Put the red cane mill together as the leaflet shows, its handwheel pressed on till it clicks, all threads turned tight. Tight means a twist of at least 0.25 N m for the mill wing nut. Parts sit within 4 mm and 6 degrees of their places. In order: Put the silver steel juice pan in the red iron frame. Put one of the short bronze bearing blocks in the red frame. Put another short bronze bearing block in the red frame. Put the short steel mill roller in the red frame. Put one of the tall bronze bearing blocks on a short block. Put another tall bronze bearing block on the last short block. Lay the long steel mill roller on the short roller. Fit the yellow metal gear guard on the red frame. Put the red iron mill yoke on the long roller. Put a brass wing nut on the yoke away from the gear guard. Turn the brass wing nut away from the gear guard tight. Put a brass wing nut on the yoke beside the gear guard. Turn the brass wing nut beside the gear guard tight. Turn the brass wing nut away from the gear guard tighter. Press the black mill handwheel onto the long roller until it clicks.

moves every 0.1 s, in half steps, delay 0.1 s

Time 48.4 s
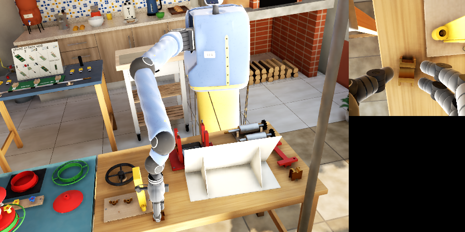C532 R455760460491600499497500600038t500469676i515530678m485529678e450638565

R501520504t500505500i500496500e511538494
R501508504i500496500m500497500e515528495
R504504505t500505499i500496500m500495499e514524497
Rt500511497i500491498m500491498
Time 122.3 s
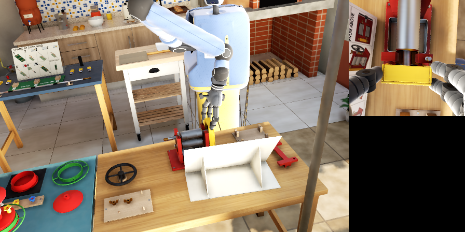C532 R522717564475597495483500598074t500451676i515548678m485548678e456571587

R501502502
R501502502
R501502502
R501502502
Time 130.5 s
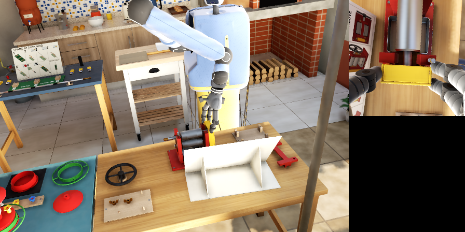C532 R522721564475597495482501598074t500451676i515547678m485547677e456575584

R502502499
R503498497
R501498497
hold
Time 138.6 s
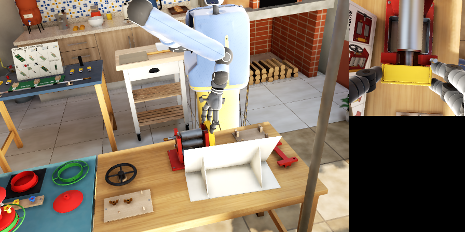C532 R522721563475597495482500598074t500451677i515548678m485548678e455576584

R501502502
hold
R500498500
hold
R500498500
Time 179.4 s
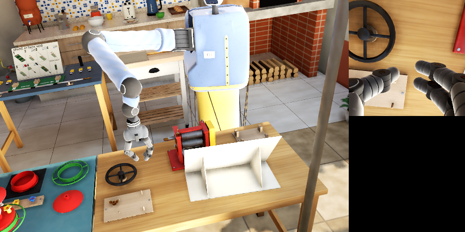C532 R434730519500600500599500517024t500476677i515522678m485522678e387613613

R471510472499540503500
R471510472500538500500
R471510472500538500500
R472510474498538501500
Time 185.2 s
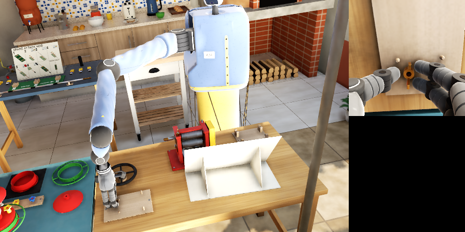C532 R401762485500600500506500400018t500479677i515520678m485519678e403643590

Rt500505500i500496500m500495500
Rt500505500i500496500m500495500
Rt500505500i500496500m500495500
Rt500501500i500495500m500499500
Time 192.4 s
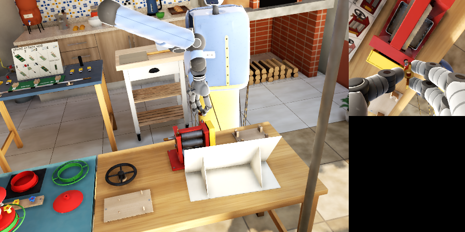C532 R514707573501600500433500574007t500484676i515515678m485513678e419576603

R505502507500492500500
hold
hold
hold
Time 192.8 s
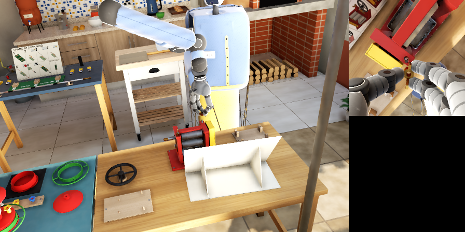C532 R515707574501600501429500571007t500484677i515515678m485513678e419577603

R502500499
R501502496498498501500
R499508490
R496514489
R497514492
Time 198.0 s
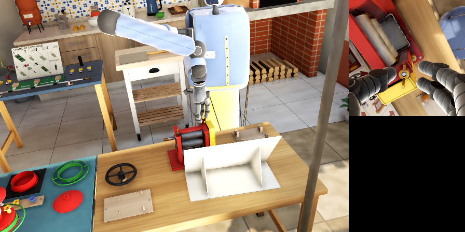C532 R512715575499600500541501591034t500471677i515527678m485528678e415586600

R508498548502504499500e498496505
R532498537
R546498522500504500500
R551498499500504500500t500504499
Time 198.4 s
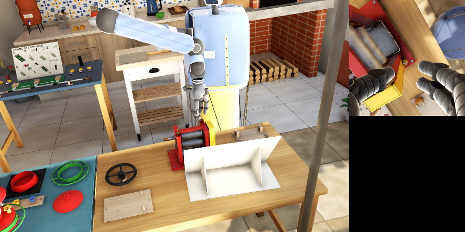C532 R515715583500600500543500590037t500468677i515528678m485528678e418584598

R548498479500504500500
R531500462
R509500454500502500500e504508492
R485500457500504500500t500497501e483508506
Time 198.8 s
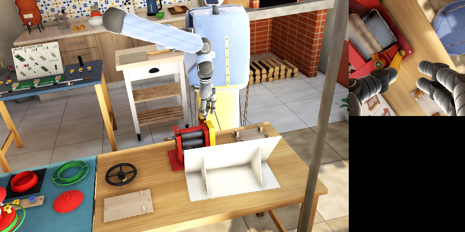C532 R522715578499600500546500589031t500475676i515528678m485528678e425585594

R468498469t500496501e465510516
R456498490500504500500t500495502e454512525
R455498511t500495501e453508529
R469498532500504500500t500496501e462504526
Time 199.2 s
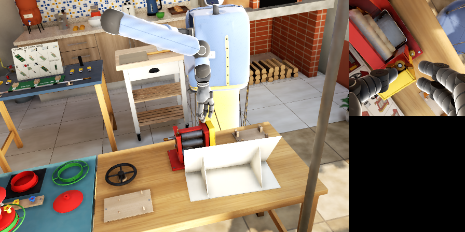C532 R515715573500600500549500587034t500472677i515528678m485528678e417586598

R486498545500504500500t500498500
R508498546500504500500
R527498541500504500500t500502500
R545498525501504502500t500504499
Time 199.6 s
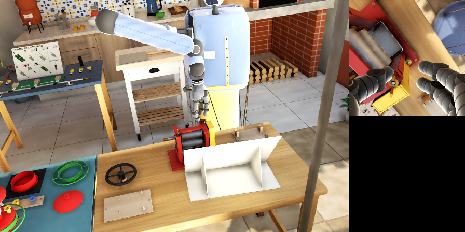C532 R513715581500600500551500586039t500466677i515528678m485528678e416585599

R551500506501504502500t500505499
R548500481500504500500t500505499e538500474
R535500462t500503499e526500483
R511498454499502498500t500502500
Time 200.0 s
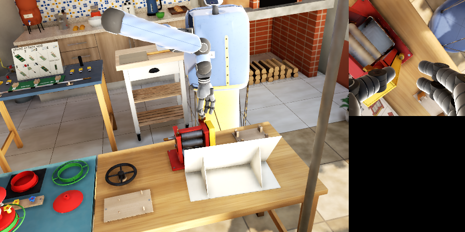C532 R522715581499600500554501584033t500472676i515528678m485528678e425584594

R490498455500504500500
R469498466500504500500t500497501
R459498485t500495501
R456498509499504498500t500494501
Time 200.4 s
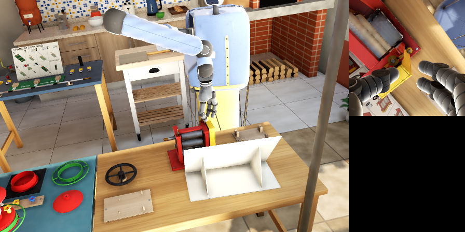C532 R519715572499600500556500583030t500475676i515528678m485528678e421586595

R463498528t500495501
R483498542498504501500t500496501e477498519
R505498549499504503500
R527498541501504502500t500501500
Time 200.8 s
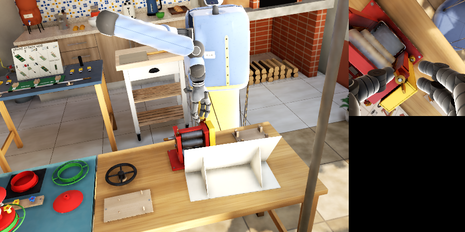C532 R512715578500600499558500581038t500467677i515528678m485528678e416586599

R542498528502504499500t500503500
R549498506502504499500t500505499
R548498485500504500500t500506499
R540498463e529502479
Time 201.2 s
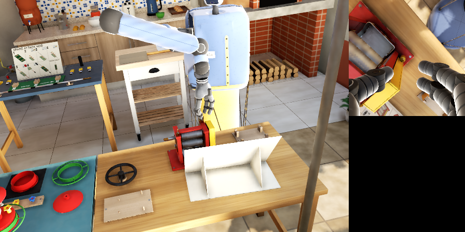C532 R520715582500600500561500579036t500469677i515528678m485528678e423585594

R519500453500502500500e511504490
R492498454500504500500e486510503
R470498464e467512514
R456498484499502498500t500497501e456508526
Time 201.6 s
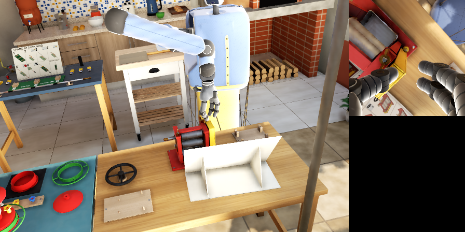C532 R522715573499600500563500578031t500475676i515528678m485528678e424586594

R455498505500504500500t500496501e452508527
R465498527498504501500t500495501e458508525
R480498541498504501500e469506519
R502498548500504500500t500498500e491498510
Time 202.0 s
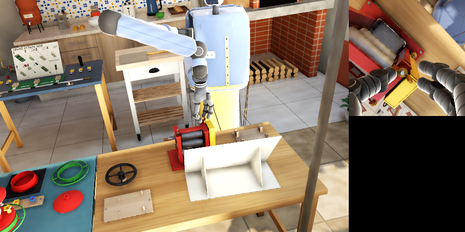C532 R513716575500600500565500576036t500470677i515528678m485528678e416586599

R522498545501504502500e508498493
R540498529501504502500t500502499e527500480
R549500513500504500500t500505499e538500474
R547500488502504499500
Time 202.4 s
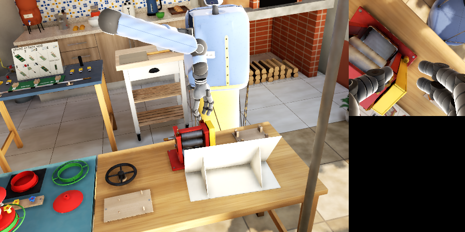C532 R518716582499600500567501574039t500466677i515528678m485528678e422585596

R541498466t500506499
R522498454500502500500
R500498451499504498500
R476500462
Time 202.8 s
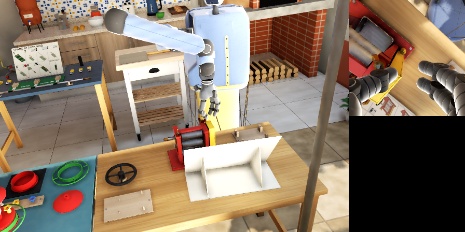C532 R524716576499600500569501572030t500476675i515528678m485528678e426586592

R458500477500502500500t500495501e461508522
R455500499498504501500t500493502e458506525
R459498521t500491502e457506528
R471498540500504500500t500491503e466504523
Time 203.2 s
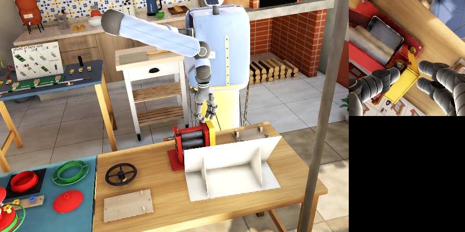C532 R517716572500600500571500570030t500476675i515528678m485528678e418586597

R484500546t500494502
R494500513501504502500
R496500476t500506499
R500498468t500507498
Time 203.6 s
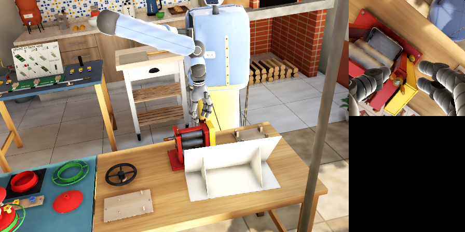C532 R513716576500600499572501569041t500465678i515528678m485528678e416587598

Rt500505499
Rt500503499
hold
R501496502500498500500t500505500i500495500m500495500
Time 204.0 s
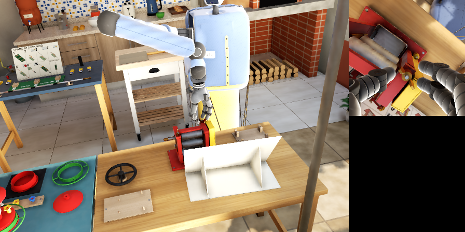C532 R512716573499600500573500569035t500471677i515528678m485528678e416587598

R503496501500488500500t500505500
R503498501500476500500t500505500i500495500m500495500
R503498501500468500500t500504499i500497499m500497499e493500505
R500498500500468500500t500510496i500492497m500492497
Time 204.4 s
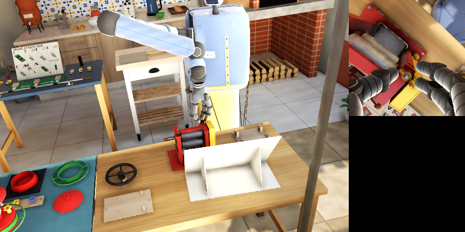C532 R512716573500600500564500577025t500476677i515523678m485523678e416587598

R500496500500468500500t500503499i500497499m500497499
R501496502500468500500t500506498i500495499m500495499
R501496502500468500500t500495503i500503502m500503502e496498506
R503498501500472500500t500496502
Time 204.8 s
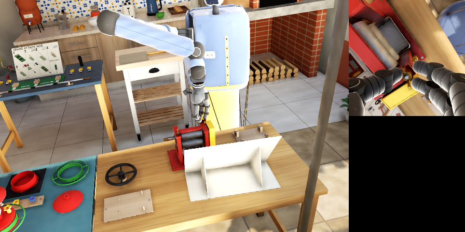C532 R512716572500600500544500590014t500482674i515518677m485518677e416586599

R503498501500482500500t500495502
hold
Ri500501500
Rt500504500i500496500m500495500
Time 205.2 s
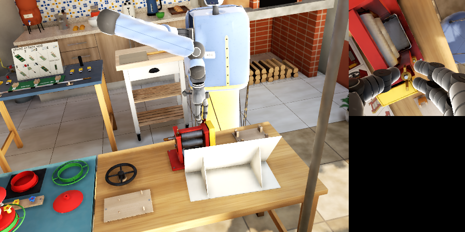C532 R512716572500600500533500594022t500477677i515521678m485521678e416586599

Rt500505500i500495500
Rt500505500i500495500m500494500
Rt500501500i500499500m500499500
Rt500507497i500494498m500494498
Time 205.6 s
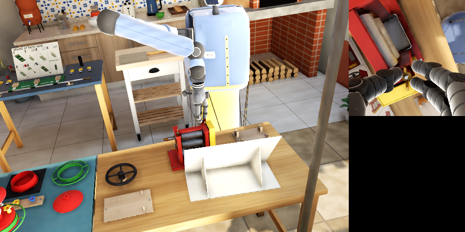C532 R512716572500600500534500594012t500482677i515516678m485516678e416586599

Rt500502500i500498500m500498500
Rt500507498i500494498m500494498
Rt500502499i500499499m500498499
Rt500503499i500498499m500496499
Rt500503499
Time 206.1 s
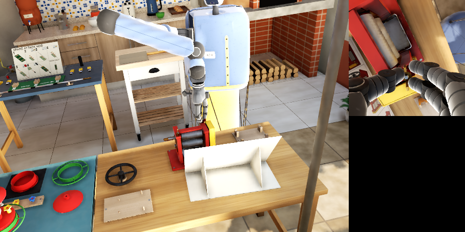C532 R512716572500600500534500594005t500485676i515512676m485513678e416586599

hold
Rm500497499
hold
R503498501500506500500
R503498503500538500500
R504498505500574500500e491510499
R505500507500592500500i500499500
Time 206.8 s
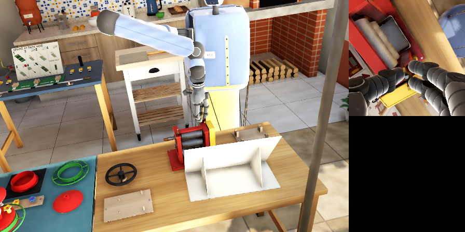C532 R512716572500600500557500582007t500484676i515512676m485515678e415587599

R506500506498594501500t500505498m500493498e494510496
R506500506500588500500t500506498i500498500m500492497e495510498
R506498504500580500500t500507498m500491497e495510498
R505500502500560500500t500508497i500498499
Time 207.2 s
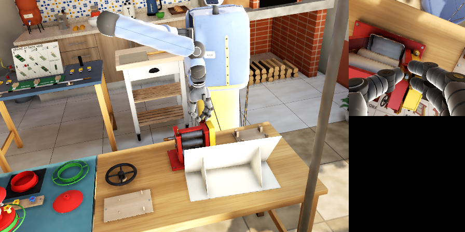C532 R513716573500600500595500532008t500484676i515510676m485517679e415588598

R505500502500542500500t500509496i500498499m500490496
R503500503500532500500t500508497m500490497
R503500503500530500500e496504501
R503500503500522500500
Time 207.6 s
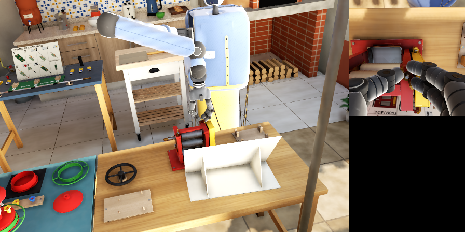C532 R513716573500600500600500506007t500484676i515508676m485517679e415589598

R503500503500516500500
R503500503500512500500
R503500503500510500500
R503500503500510500500
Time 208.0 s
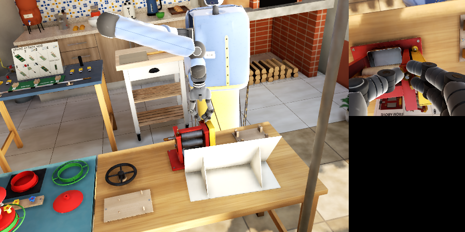C532 R513716573500600499600500498007t500484676i515508676m485517679e415589598

R503500503500512500500
R503500503500512500500
R503500503501510502500t500507497
R503500503501510502500i500501500
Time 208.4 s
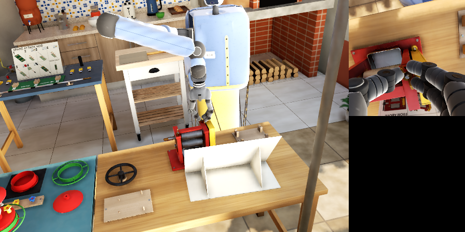C532 R513716573500600500600500491007t500484676i515508676m485517679e415589597

R503500503500512500500
R503500503500512500500
R503500503500512500500t500509497i500499500m500489496
R503500503500518500500t500510496i500498499m500488495
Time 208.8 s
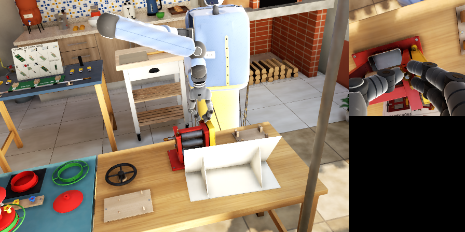C532 R514716573500600500599500484008t500483676i515509676m485517679e415590597

R505500502500526500500m500487495e497502499
R504500501500530500500
R504500501500530500500t500510496i500498500
R504500501498532501500t500511496m500486495
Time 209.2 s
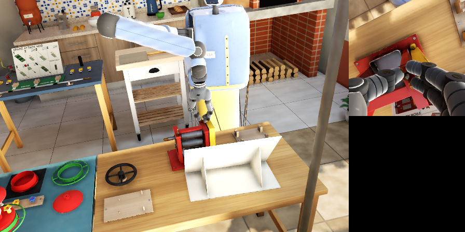C532 R514716573500600500594500466007t500484676i515507675m485518679e416590597

R504500501498532501500t500512496i500498500
R504498501500530500500t500511496
R504498501500530500500t500510496i500501500m500487495
R503500501500524500500t500509497m500488496e499500503
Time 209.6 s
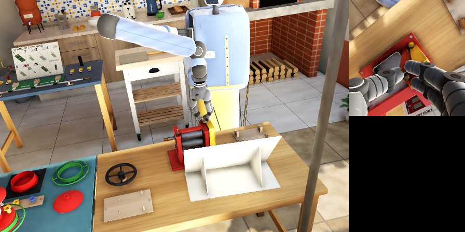C532 R514716573500600499585500447006t500484676i515506675m485518679e416591596

R503500501500518500500t500508497i500503501
R503500501500514500500t500507497m500488496
R503500501500512500500m500488496
R503500501500512500500t500508497
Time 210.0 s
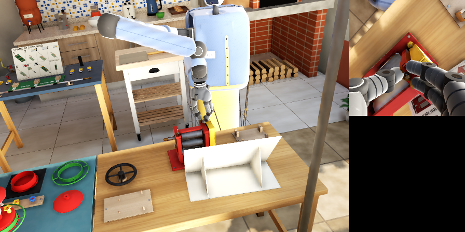C532 R514716573500600499580500440009t500483677i515508676m485519679e416590596

R503500501500512500500t500510496i500499499m500486495
R503498501500498500500t500511496i500498499
Rm500485495
hold
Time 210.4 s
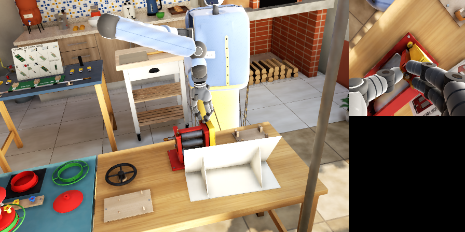C532 R514716573500600500581500441008t500483677i515507675m485519679e416590597

hold
hold
R501498502500488500500t500508497m500490497
R501498502500476500500t500502499m500497499
R501498502498482501500t500499500i500501500m500501500
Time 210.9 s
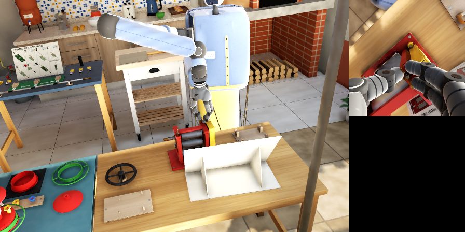C532 R514716573500600500586499449007t500483676i515506675m485518679e415591597

Rt500497500i500503500m500503500
R503498503501500502500t500495500i500504500m500505500
Ri500504500
R503498501500500500500i500507501m500502500
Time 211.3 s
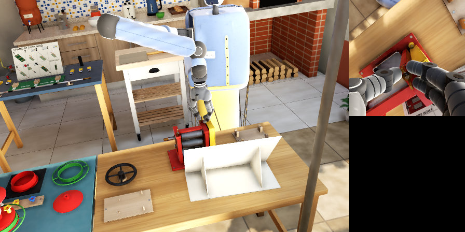C532 R514716573500600500587500451015t500479676i515510675m485522679e416590596

Ri500508502m500499499
R501494502i500508502
R503476503i500506502m500498499
R503458503e496476518
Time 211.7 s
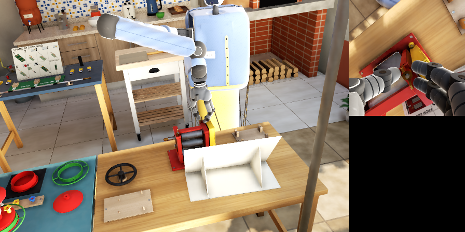C532 R514714573500600499587500451020t500478676i515518677m485522678e415590597

R501460504500490500500i500502501e497474520
R501474504500480500500t500497500i500504501m500502500e495484515
R498484501500470500500e493496509
R497488499501464502500
